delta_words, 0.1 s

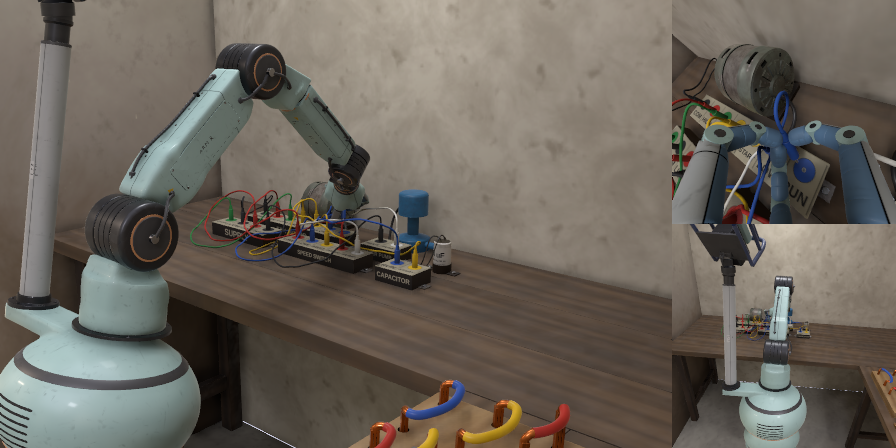R 13 475 1874, -6 60 80, 62 65 -44, 6, tips 0 -10 130, 11 8 133, -10 -1 130. Base. Camera 560, 0 26 96, 100 1 0

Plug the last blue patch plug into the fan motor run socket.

R right 1 down 8 tipaway 0 close 6t500505497i486490490m511501492 B500500500
